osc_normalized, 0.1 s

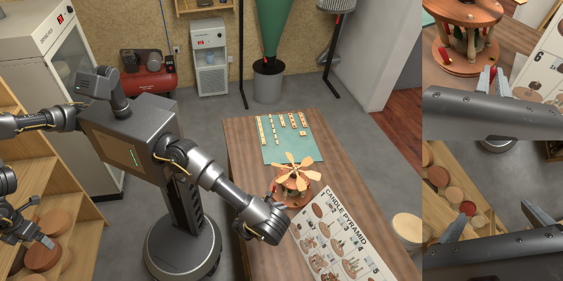R 521 -44 421, 0 0 -100, -26 97 0, 110. L -164 598 89, -74 47 -48, 53 85 1, 12. Base. Camera 539 697 1219, -59 -39 -71, -48 87 -8

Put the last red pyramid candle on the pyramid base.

[0.000, 0.000, 0.000, 0.000, 0.000, 0.000, -1.00, -0.002, -0.001, -0.003, 0.001, -0.004, -0.015, 1.00, 0.000, 0.000, 0.000]
